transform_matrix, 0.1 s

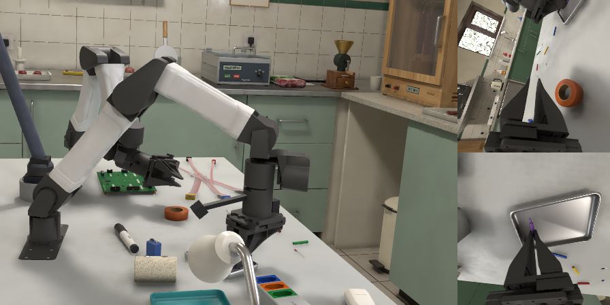R 436 -437 817, 0 0 -100, -57 82 0, 5. L 332 -136 889, 82 -55 -16, -25 -10 -96, 15. Camera 262 -1534 1277, 13 97 -22, 99 -12 6
right matrix: -0.820 -0.572 0.000 0.436 -0.572 0.820 -0.001 -0.437 0.000 -0.001 -1.000 0.817; gripper: 0.005
left matrix: -0.518 -0.253 0.817 0.332 -0.826 -0.097 -0.555 -0.136 0.220 -0.962 -0.159 0.889; gripper: 0.015

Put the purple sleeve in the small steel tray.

right gripper: 0.004
left matrix: -0.518 -0.253 0.817 0.332 -0.827 -0.097 -0.554 -0.136 0.219 -0.963 -0.159 0.889
